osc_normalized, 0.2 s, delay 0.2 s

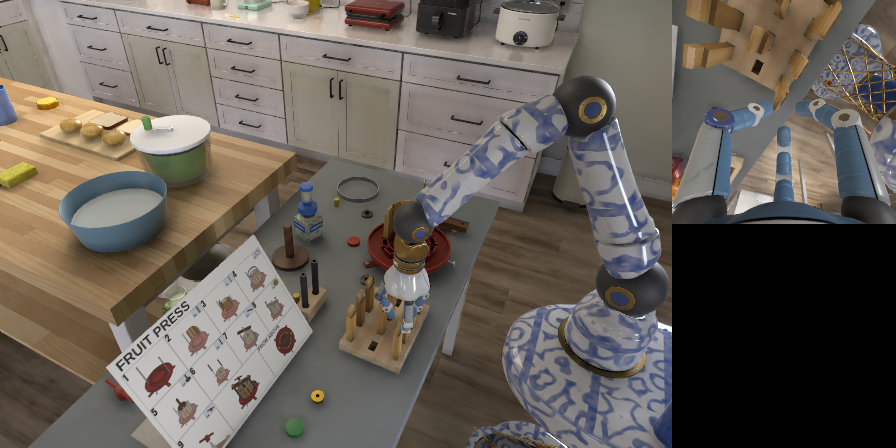R 436 127 937, 0 0 -100, -100 -1 0, 32, tips 0 -24 147, 20 12 147, -21 12 147. Base. Camera 234 786 1703, 38 -70 -61, -88 -47 -1

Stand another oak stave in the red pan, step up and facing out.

[-0.006, 0.000, -0.082, 0.000, 0.000, 0.000, 0.55, 0.000, 0.000, 0.000, 0.000, 0.000, 0.000, 0.000, 0.000, 0.000, 0.000, 0.000, 0.000]
